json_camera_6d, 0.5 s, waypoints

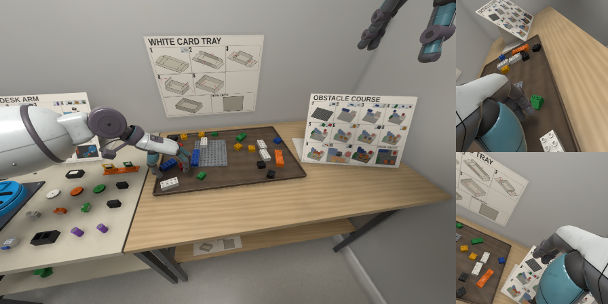R 310 -201 283, 0 75 66, 3 -66 75, 119, tips 21 -14 152, 30 130 154, 6 130 155. L -212 69 577, 0 75 66, -94 23 -27, 74, tips 21 -11 153, 30 -105 155, 6 -105 154. Base. Head 2 41. Camera 503, 0 -75 -66
{"right": {"position": [0.310, -0.201, 0.283], "rotation": [-1.000, -0.021, 0.022, 0.031, -0.659, 0.751], "gripper": 0.119, "thumb": [0.021, -0.014, 0.152], "index": [0.030, 0.130, 0.154], "middle": [0.006, 0.130, 0.155]}, "left": {"position": [-0.212, 0.069, 0.577], "rotation": [0.355, 0.619, -0.701, -0.935, 0.235, -0.266], "gripper": 0.074, "thumb": [0.021, -0.011, 0.153], "index": [0.030, -0.105, 0.155], "middle": [0.006, -0.105, 0.154]}, "base": [0.000, 0.000, 0.000], "head": [0.032, 0.720]}

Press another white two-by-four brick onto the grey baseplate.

{"right": {"position": [0.310, -0.201, 0.284], "rotation": [-1.000, -0.021, 0.023, 0.031, -0.659, 0.752], "gripper": 0.119, "thumb": [0.021, -0.014, 0.152], "index": [0.030, 0.130, 0.154], "middle": [0.006, 0.130, 0.155]}, "left": {"position": [-0.225, 0.097, 0.569], "rotation": [0.409, 0.600, -0.687, -0.912, 0.269, -0.308], "gripper": 0.075, "thumb": [0.021, -0.011, 0.153], "index": [0.030, -0.105, 0.155], "middle": [0.006, -0.105, 0.154]}, "base": [0.000, 0.000, 0.000], "head": [0.031, 0.720]}
